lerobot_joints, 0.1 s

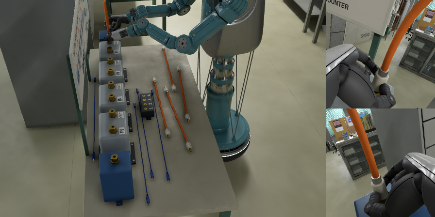R joints 31 20 -30 87 -10 -39 107, 660 -170 198, 65 57 -51, 70 -70 10, 6, tips 23 32 105, 18 62 108, 6 45 63. L joints 47 -1 -53 71 -24 -54 131, 660 -38 219, 63 -60 -50, -71 -70 -5, 6, tips 21 -33 105, 19 -63 107, 6 -45 63. Torso joints 339. Base. Camera 591 1816 1204, -10 -77 -63, -99 13 -1
{"right_j1.pos": 31.2, "right_j2.pos": 19.5, "right_j3.pos": -29.5, "right_j4.pos": 86.7, "right_j5.pos": -10.2, "right_j6.pos": -38.9, "right_j7.pos": 107.0, "right_grip.pos": 6, "right_thumb_x.pos": 23.0, "right_thumb_y.pos": 32.2, "right_thumb_z.pos": 105.4, "right_index_x.pos": 17.8, "right_index_y.pos": 62.0, "right_index_z.pos": 108.0, "right_middle_x.pos": 6.3, "right_middle_y.pos": 44.8, "right_middle_z.pos": 62.8, "left_j1.pos": 47.5, "left_j2.pos": -0.6, "left_j3.pos": -53.3, "left_j4.pos": 70.6, "left_j5.pos": -24.1, "left_j6.pos": -54.2, "left_j7.pos": 130.8, "left_grip.pos": 6, "left_thumb_x.pos": 20.7, "left_thumb_y.pos": -33.0, "left_thumb_z.pos": 105.0, "left_index_x.pos": 19.2, "left_index_y.pos": -62.6, "left_index_z.pos": 107.4, "left_middle_x.pos": 6.3, "left_middle_y.pos": -44.6, "left_middle_z.pos": 62.8, "t1.pos": 339.0, "forward.pos": 0.0, "left.pos": 0.0, "turn_left.pos": 0.0}

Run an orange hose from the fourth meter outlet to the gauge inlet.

{"right_j1.pos": 31.2, "right_j2.pos": 19.5, "right_j3.pos": -29.7, "right_j4.pos": 86.8, "right_j5.pos": -9.3, "right_j6.pos": -40.2, "right_j7.pos": 106.6, "right_grip.pos": 0, "right_thumb_x.pos": 20.4, "right_thumb_y.pos": 52.1, "right_thumb_z.pos": 94.2, "right_index_x.pos": 23.0, "right_index_y.pos": 40.2, "right_index_z.pos": 94.7, "right_middle_x.pos": 6.3, "right_middle_y.pos": 44.6, "right_middle_z.pos": 63.2, "left_j1.pos": 47.3, "left_j2.pos": -0.9, "left_j3.pos": -53.1, "left_j4.pos": 70.6, "left_j5.pos": -23.7, "left_j6.pos": -55.0, "left_j7.pos": 130.5, "left_grip.pos": 0, "left_thumb_x.pos": 19.6, "left_thumb_y.pos": -52.0, "left_thumb_z.pos": 95.2, "left_index_x.pos": 22.0, "left_index_y.pos": -41.8, "left_index_z.pos": 95.3, "left_middle_x.pos": 6.3, "left_middle_y.pos": -44.7, "left_middle_z.pos": 62.8, "t1.pos": 337.7, "forward.pos": 0.1, "left.pos": 0.0, "turn_left.pos": 0.0}
